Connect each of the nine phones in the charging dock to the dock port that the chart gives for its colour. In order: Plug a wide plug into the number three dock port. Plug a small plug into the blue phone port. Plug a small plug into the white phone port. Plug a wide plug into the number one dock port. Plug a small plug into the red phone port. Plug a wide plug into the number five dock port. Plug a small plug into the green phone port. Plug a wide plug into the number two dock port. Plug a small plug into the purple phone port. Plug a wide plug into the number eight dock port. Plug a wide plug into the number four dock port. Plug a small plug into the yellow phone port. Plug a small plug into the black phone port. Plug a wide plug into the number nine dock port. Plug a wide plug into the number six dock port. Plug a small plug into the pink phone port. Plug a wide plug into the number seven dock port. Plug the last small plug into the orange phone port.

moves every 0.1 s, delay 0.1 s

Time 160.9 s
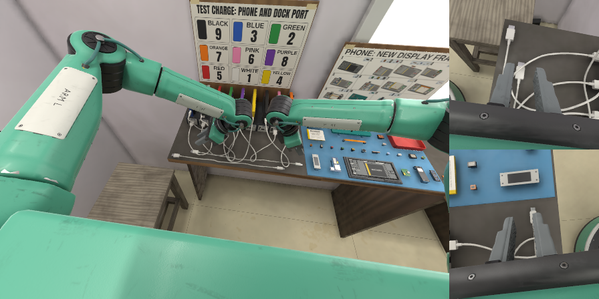C553 R572638350559580493492497400022e617561313 L474637364430571510514500599025e433550346

R503522494501502492500e476498513 L500524499
R501520496e487501507 L501519499
R500514498500500500500 L501512499
R499507499 L500505499
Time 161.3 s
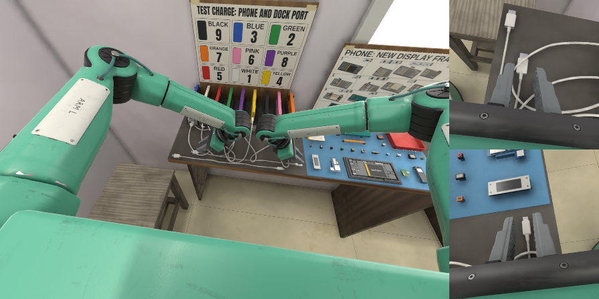C553 R574647347570570491487500401022e608558319 L474648364430571510514500599025e436557346

hold
hold
R500499499 L499499499
hold
hold
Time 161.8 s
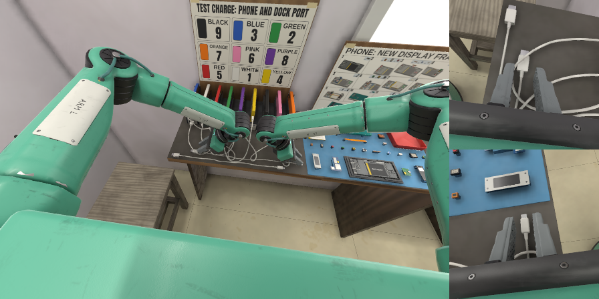C553 R574648347570571491487500401022e607559319 L474648364430571510514500599025e436557346

hold
hold
hold
R500499500 L500499500
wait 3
L491499500500499500500
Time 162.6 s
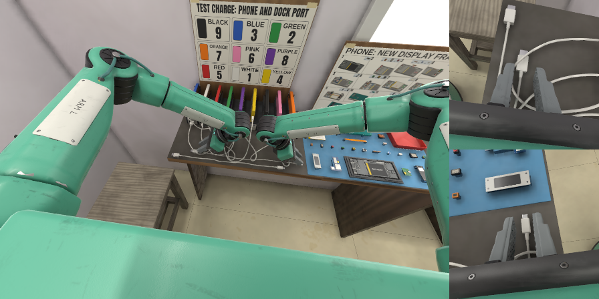C553 R574648348570571491487499401022e607559319 L474648364430571510514500599025e436557346

L481499501
L473499502
L470500502
L472504502500499500500
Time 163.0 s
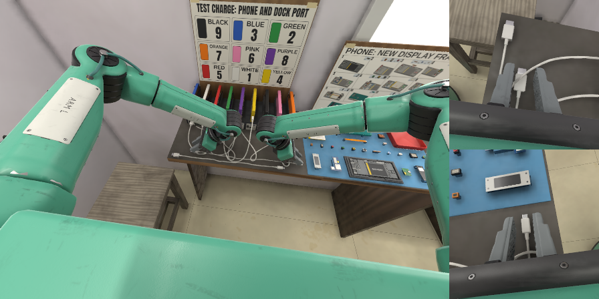C553 R574648348570571491487499401022e607559319 L465648365430571509513500599025e430556346

R500500499 L478507501
R502505499500501500500 L490509500
R504509499500502500500 L501509499
R504511499 L509507498
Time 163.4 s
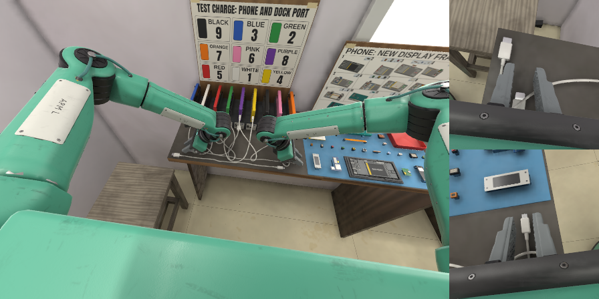C553 R575649348570571490486499401022e607559319 L458652365430571509512500599025e423557345

R502511500 L512502497
R500509499 L514500497
R500505499 L514500497
L513500497
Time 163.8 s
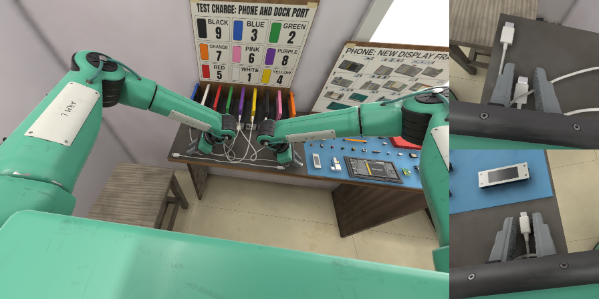C553 R576654348570571490486499401022e607562319 L463653365430571509513500599025e427559346

L512500498
L508502498
L505503498
hold
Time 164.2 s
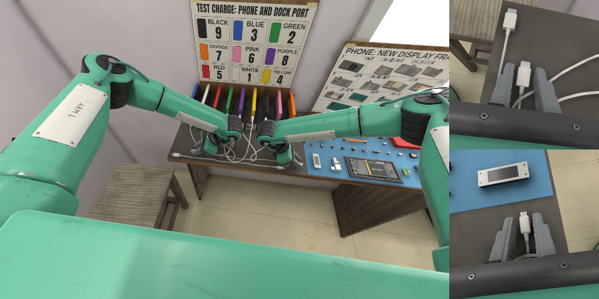C553 R576654348570571490486499401022e606563319 L468654364430571509512500599025e431560346

hold
hold
R500499499500500500478 L500499499500500500475
hold
hold
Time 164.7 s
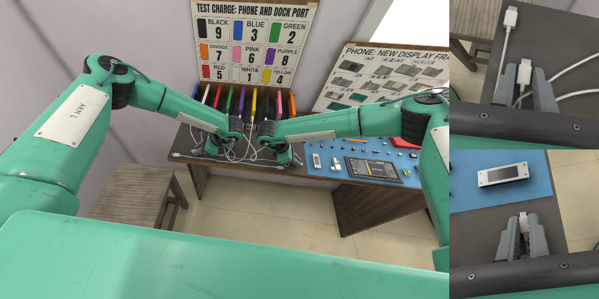C553 R576654348570571490486499401011e607563319 L468654364430571509512500599015e432561346

hold
R499497499 L500497499
R498494498500500501500 L501494498500501500500
R495489497498498506500 L503486493500504500500
R492484495495495515500 L505478486501510500500
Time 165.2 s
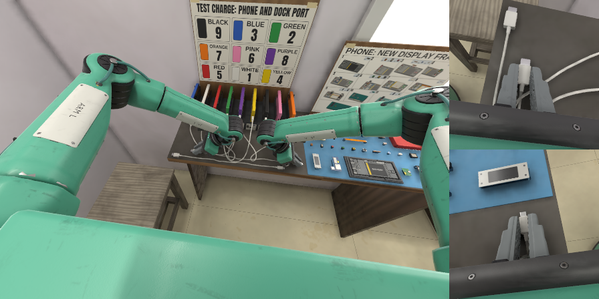C553 R575653347569571489486499401011e607562319 L469653364430571509513500599015e432560346

R490482493493493526500 L509471479501518500500
R488482491491491536500 L514466473500525500500
R486483491491491542500 L523466472500529500500e511468500
R485483491494493544500 L533470477500530500500
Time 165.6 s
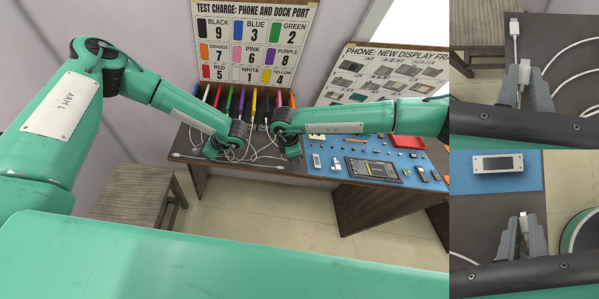C553 R571647345541590487499486401011e622557310 L473642356435571527538500593015e432550346

R485484491498496542500 L543476487500531501500
R485485491502498539500 L550480497500531501500
R486485496507500535500 L550483512500531500500
R487486501511501531500 L545488529500531499500
